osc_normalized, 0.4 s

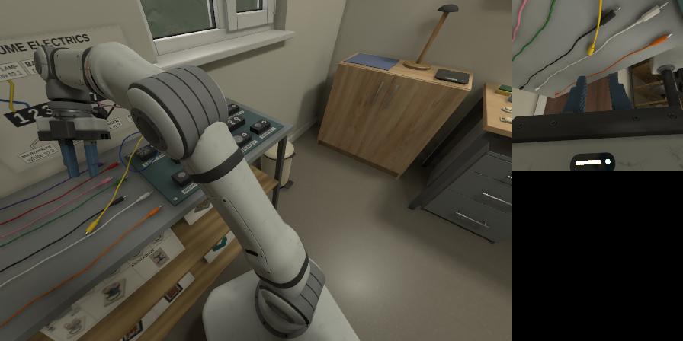R 441 355 932, -52 23 -82, -27 -96 -9, 30. Base. Camera -3 116 1245, 63 -29 -71, -42 -91 0

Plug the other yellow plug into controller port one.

[-0.066, 0.084, -0.412, -0.005, 0.373, -0.164, 0.46, 0.000, 0.000, 0.000]
